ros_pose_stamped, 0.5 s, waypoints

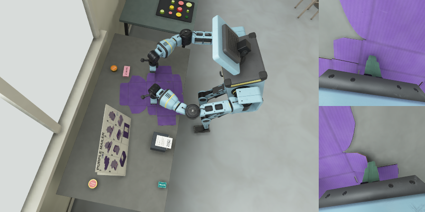R 640 -159 42, 1 -2 -100, 1 -100 2, 0. L 637 113 15, 0 1 -100, 2 -100 -1, 0. Base. Camera 739 754 1464, -10 -38 -92, -100 3 9
right_pose: {position: {x: 0.6399, y: -0.1588, z: 0.0424}, orientation: {x: 1.000, y: 0.007, z: 0.003, w: 0.009}}
right_gripper: {position: 0.0000}
left_pose: {position: {x: 0.6365, y: 0.1125, z: 0.0149}, orientation: {x: -1.000, y: -0.008, z: -0.001, w: 0.005}}
left_gripper: {position: 0.0000}
base: {forward: 0.0000, left: 0.0000, turn_left: 0.000}

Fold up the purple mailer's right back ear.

right_pose: {position: {x: 0.6390, y: -0.1286, z: 0.0650}, orientation: {x: 1.000, y: 0.009, z: 0.003, w: 0.004}}
right_gripper: {position: 0.0003}
left_pose: {position: {x: 0.6362, y: 0.1118, z: 0.0100}, orientation: {x: -1.000, y: -0.008, z: 0.000, w: 0.004}}
left_gripper: {position: 0.0004}
